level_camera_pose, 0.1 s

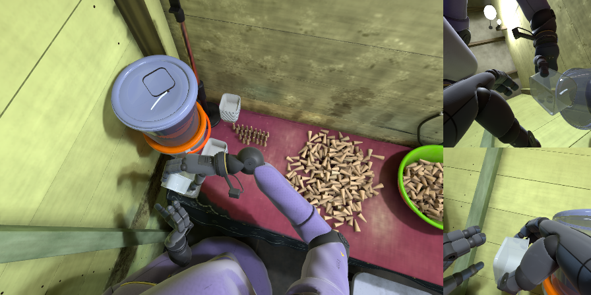R -161 597 127, -71 62 -34, -70 -63 33, 59, tips 17 2 105, 26 77 106, 7 77 106. L -194 617 61, -48 -51 71, -66 75 10, 83, tips 17 11 104, 26 -92 106, 7 -92 106. Camera 856, -7 94 35, 100 7 0
R460649282429562466430437533059t500500500i500500500m500500500 L451654265452449571434575510083t500500500i500500500m500500500

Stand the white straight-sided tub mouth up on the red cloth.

R468656282434571476425438524045t500504500i500497500m500498500 Li500499500
